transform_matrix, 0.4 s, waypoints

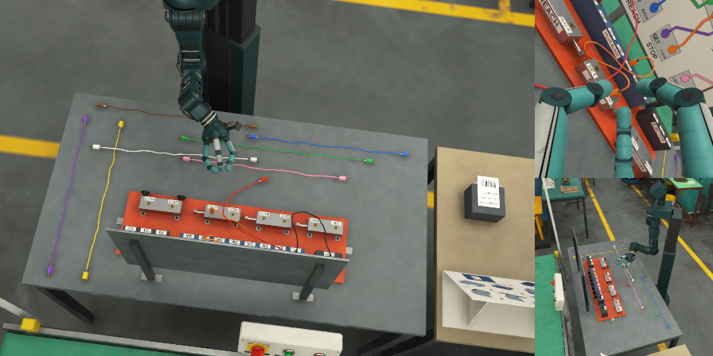R 328 309 147, 67 69 -26, 73 -55 42, 30, tips 0 -23 152, 21 12 152, -20 12 152. Base. Camera 938 785 1927, -35 -17 -92, -57 82 6
matrix: -0.147 0.726 0.672 0.328 0.468 -0.548 0.694 0.309 0.871 0.417 -0.259 0.147; gripper: 0.030; thumb: 0.000 -0.023 0.152; index: 0.021 0.012 0.152; middle: -0.020 0.012 0.152
base: 0.000 0.000 0.000

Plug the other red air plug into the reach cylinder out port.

matrix: 0.202 0.868 0.454 0.302 0.410 -0.496 0.766 0.331 0.889 0.031 -0.456 0.131; gripper: 0.031
